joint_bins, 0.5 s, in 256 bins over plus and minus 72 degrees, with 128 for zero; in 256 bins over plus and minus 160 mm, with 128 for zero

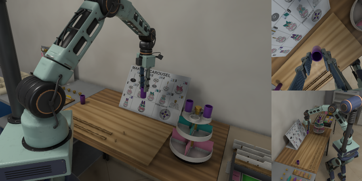R joints -33 37 10 81 -7 62 30, 471 359 235, 1 -1 -100, 25 -97 1, 32. Torso joints 368. Base. Camera 159 -562 639, 25 88 -40, 97 -26 5

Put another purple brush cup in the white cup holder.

147 128 126 117 130 139 106 0 128 128 128 128
